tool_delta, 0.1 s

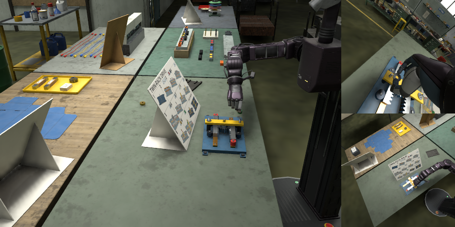R 282 628 1210, 10 99 -5, -16 -3 -99, 9, tips 15 24 91, 15 52 92, 6 38 53, -8 35 47, -18 35 43. Base. Camera 739, -1 46 89, 100 2 0

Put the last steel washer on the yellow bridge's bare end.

R506518514500500498491t499506497i501493496m500500500r500501499l500500500 B500500500
